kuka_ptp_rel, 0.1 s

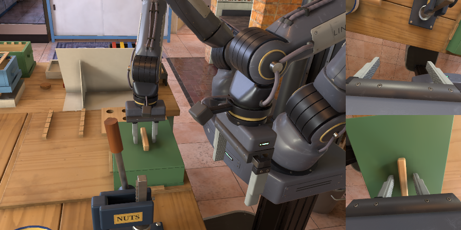R joints 3 44 28 116 -56 47 -15, 386 -87 97, 0 0 -100, 99 -14 0, 45. L joints 4 -3 -2 117 -22 65 3, 327 302 269, 0 0 -100, 0 -100 0, 110. Torso joints 526. Base. Camera 593 659 631, -32 -81 -50, -94 33 6

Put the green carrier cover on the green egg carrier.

R: PTP_REL {A1 0.19, A2 -1.26, A3 0.91, A4 -0.10, A5 1.45, A6 1.12, A7 -1.02}
